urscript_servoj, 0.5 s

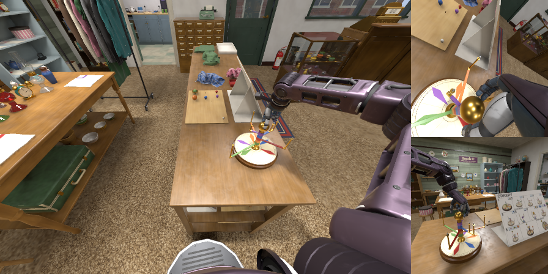R joints 117 59 -128 91 84 -66 63, 526 -350 192, -23 13 -96, 83 -50 -26, 53, tips 13 6 105, 20 72 105, 6 72 105, -9 34 54, -18 33 48. Torso joints 688. Base. Head -10 47. Camera 129 -17 589, 67 -12 -73, -17 -98 0
servoj([2.0456, 1.0355, -2.2265, 1.5809, 1.4597, -1.1453, 1.0941])
rq_move(87)
set_thumb([0.013, 0.006, 0.105])
set_index([0.020, 0.072, 0.105])
set_middle([0.006, 0.072, 0.105])
set_ring([-0.009, 0.034, 0.054])
set_little([-0.018, 0.033, 0.048])
set_torso([0.688])
set_base([0.000, 0.000, 0.0000])
set_head([-0.1742, 0.8204])

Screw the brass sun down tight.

servoj([1.8822, 1.0841, -2.0058, 1.3933, 1.8554, -1.0794, -0.3213])
rq_move(85)
set_ring([-0.009, 0.034, 0.055])
set_little([-0.018, 0.033, 0.050])
set_base([0.000, 0.000, 0.0001])
